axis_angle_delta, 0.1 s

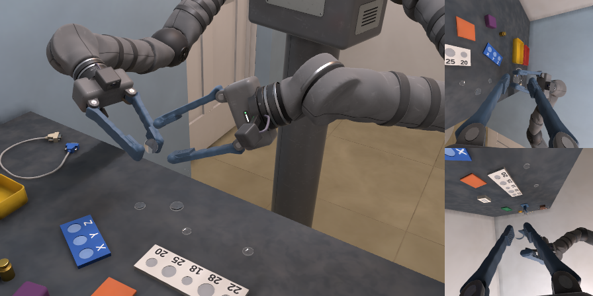R 642 128 993, 1 90 -44, -100 -2 -5, 23. L 626 182 1027, 51 -74 -43, 1 -50 87, 44. Camera 970 661 1389, -58 -61 -55, -73 69 0

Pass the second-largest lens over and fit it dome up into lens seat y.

right position: 0.2 -0.3 0.2; rotation: 0.05 0.94 -0.34 2.0; gripper: 2.1
left position: 0.2 -0.3 -0.2; rotation: 0.40 -0.75 -0.53 1.9
